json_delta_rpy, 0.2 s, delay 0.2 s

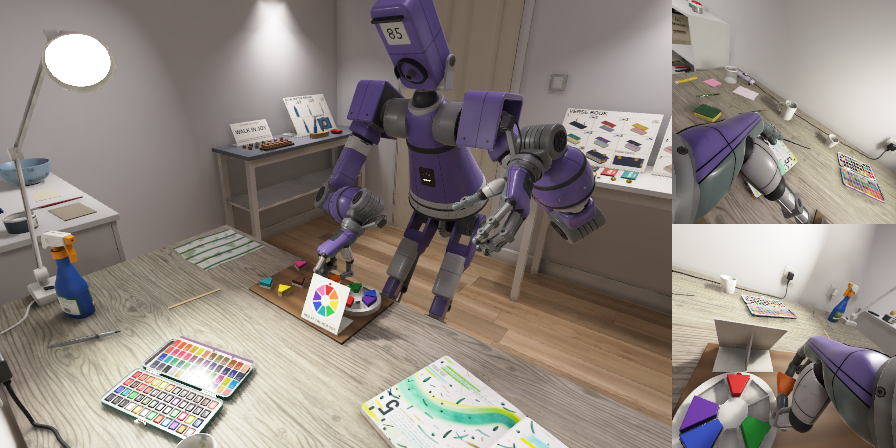R 496 1 800, 18 18 -97, 89 -45 8, 15, tips 17 26 106, 17 67 108, 6 45 63, -10 43 56. L 483 324 1057, 47 -62 -62, -69 -70 18, 96, tips 15 12 123, 21 -106 124, 4 -106 125, -13 -107 122. Base. Camera 1134 571 1342, -69 -61 -40, -66 75 -1

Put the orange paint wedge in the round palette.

{"right": {"position": {"x": 5.2, "y": 12.0, "z": -3.9}, "rotation": {"roll": -0.5, "pitch": -1.5, "yaw": -6.1}, "grip": 0.00}}
